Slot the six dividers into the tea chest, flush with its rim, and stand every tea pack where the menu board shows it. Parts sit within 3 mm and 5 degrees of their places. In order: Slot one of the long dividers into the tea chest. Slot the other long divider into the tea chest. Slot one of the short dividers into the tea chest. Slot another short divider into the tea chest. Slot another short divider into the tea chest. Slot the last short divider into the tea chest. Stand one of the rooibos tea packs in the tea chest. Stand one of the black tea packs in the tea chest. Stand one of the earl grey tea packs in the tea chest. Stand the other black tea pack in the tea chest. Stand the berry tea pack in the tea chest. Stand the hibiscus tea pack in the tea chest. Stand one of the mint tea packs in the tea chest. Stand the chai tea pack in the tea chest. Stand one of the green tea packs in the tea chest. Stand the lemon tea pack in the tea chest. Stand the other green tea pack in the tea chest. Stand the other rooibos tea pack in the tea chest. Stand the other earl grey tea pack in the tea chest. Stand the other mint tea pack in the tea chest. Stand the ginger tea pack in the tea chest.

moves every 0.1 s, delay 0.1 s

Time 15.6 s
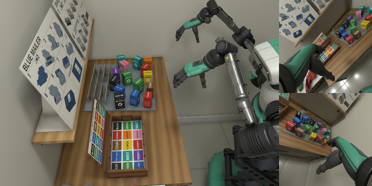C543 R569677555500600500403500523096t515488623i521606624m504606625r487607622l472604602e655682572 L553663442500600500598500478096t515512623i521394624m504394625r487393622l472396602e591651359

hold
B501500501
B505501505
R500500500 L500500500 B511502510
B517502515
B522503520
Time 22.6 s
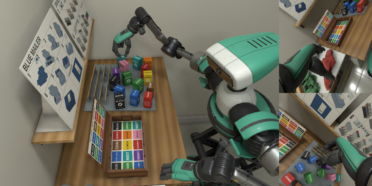C543 R477670506500600500401500486014t515532624i523561625m506562625r490540566l479539560e547682546 L535693349499600500585501447096t515512623i521394624m504394625r487393622l472396602e629675310

R476528517
R470535522500501500500
R467539526500502501500
R467541528500502503500
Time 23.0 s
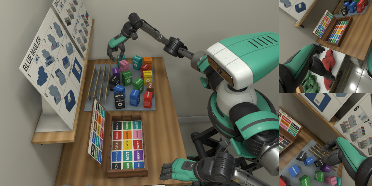C543 R466683513501600500401501487015t515532624i523561625m506562625r490540566l479539560e550686548 L535693349499600500585501447096t515512623i521394624m504394625r487393622l472396602e629675310

R467542529500503504500
R467542528500504504500
R466542526499504504500
R465542525500504504500
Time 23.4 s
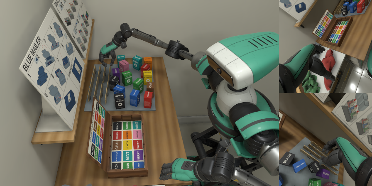C543 R452701526497600500400497491015t515532624i523561625m506562625r490540566l479539560e550691548 L535693350499600500585501447096t515512623i521394624m504394625r487393622l472396602e629675310

R464542525500504504500
R463542525500504504500
R463541525500504504500
R465538524500503504500
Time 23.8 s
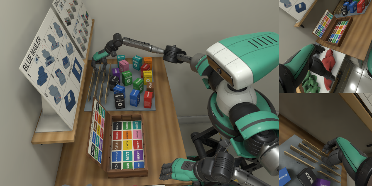C543 R436719537492600500400492497015t515532624i523561625m506562625r490540566l479539560e544696541 L535693349499600500585501447096t515512623i521394624m504394625r487393622l472396602e629675310

R468533522500503504500
R476527516
R485521510501501502500
R493511504
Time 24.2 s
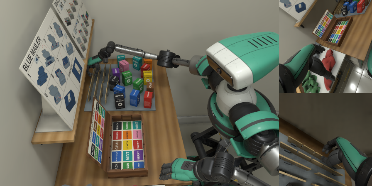C543 R425733545489599499401489500015t515532624i523561625m506562625r490540566l479539560e536696532 L535693349499600500585501447096t515512623i521394624m504394625r487393622l472396602e629675310

R498503501
hold
hold
hold
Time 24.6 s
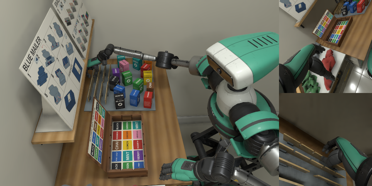C543 R424735546488599500401488500015t515532624i523561625m506562625r490540566l479539560e536696531 L535693349499600500585501447096t515512623i521394624m504394625r487393622l472396602e629675310

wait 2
Re501494503
Re501490506
R500499500e501488506
Re501489506
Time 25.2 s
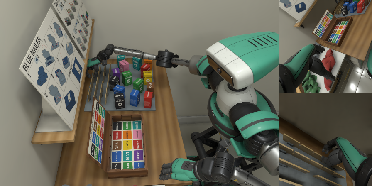C543 R424734546488599501401488500015t515532624i523561625m506562625r490540566l479539560e536693533 L535693349499600500585501447096t515512623i521394624m504394625r487393622l472396602e629675310

Re501490505
R500500500e501490503
Re500489503
Re500489503
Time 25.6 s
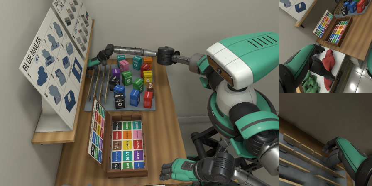C543 R423734546488599501401488500015t515532624i523561625m506562625r490540566l479539560e537688535 L535693349499600500585501447096t515512623i521394624m504394625r487393622l472396602e629675310

Re500490502
Re500490501
R500500499e499490500
Re499490500
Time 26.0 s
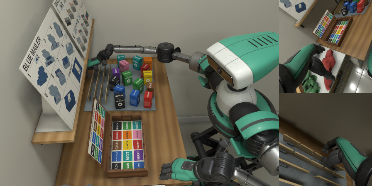C543 R423734546488599501401488500015t515532624i523561625m506562625r490540566l479539560e536684535 L535693349499600500585501447096t515512623i521394624m504394625r487393622l472396602e629675310

hold
hold
R501500500
hold
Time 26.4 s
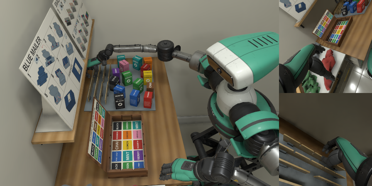C543 R423734546488599501401488500015t515532624i523561625m506562625r490540566l479539560e536683536 L535693349500600500585500447096t515512623i521394624m504394625r487393622l472396602e629675310

hold
R500500500
R497501500
R495504499
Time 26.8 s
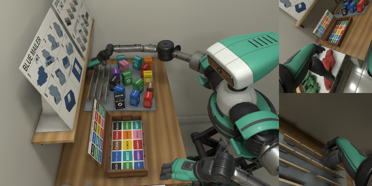C543 R423735546488599501401488500015t515532624i523561625m506562625r490540566l479539560e536683535 L535693350499600500585501447096t515512623i521394624m504394625r487393622l472396602e629675310

R496512498
R498517499
R501517500499500500500
R502514501
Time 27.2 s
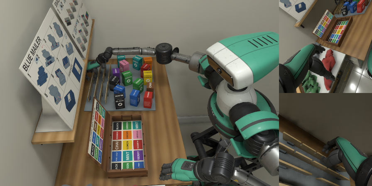C543 R422741545488599500401488500015t515532624i523561625m506562625r490540566l479539560e534686532 L535693349500600500585501447096t515512623i521394624m504394625r487393622l472396602e629675310

R501508501500500500500
hold
hold
Rt500502500i500497500m500497500
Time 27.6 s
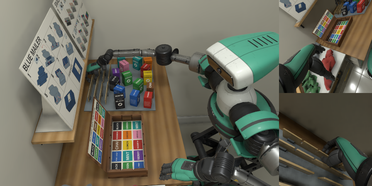C543 R422743545488599500401488500015t515532624i523561625m506562625r490540566l479539560e534687532 L535693349499600500585501447096t515512623i521394624m504394625r487393622l472396602e629675310

Rt500504500i500495500m500495500
Ri500494500m500495500
Rt500504501i500494500m500495500
Rt500503501i500494500m500495500
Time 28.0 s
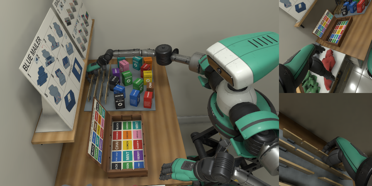C543 R422743545488599500401488500005t515536624i524555626m506556625r490540566l479539560e534687532 L535693349499600500585501447096t515512623i521394624m504394625r487393622l472396602e629675310

Rt500504500i500495500m500495500
Ri500497499m500498499
Rt503522491i497489495m499491495r500500499l500500499
Rt506541476i495480489m499483488r500500497l500500497
